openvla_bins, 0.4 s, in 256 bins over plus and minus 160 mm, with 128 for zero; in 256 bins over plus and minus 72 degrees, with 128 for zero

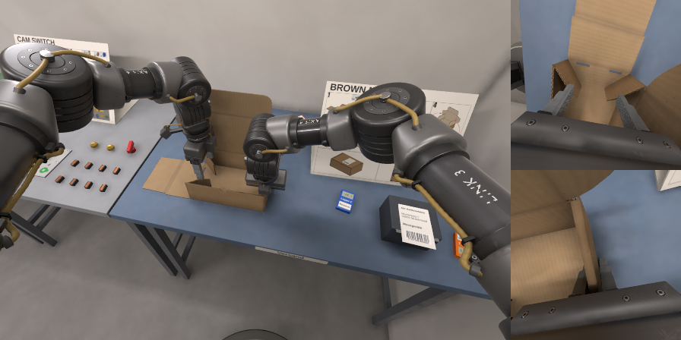R 40 59 771, 9 38 92, 98 12 -15, 16. L -155 -16 748, -1 65 76, 20 -75 63, 77. Base. Head 2 50. Camera 1467, 0 -65 -76

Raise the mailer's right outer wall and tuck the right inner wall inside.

127 116 112 124 127 129 78 128 128 128 128 128 128 180 128 128 128 128 128
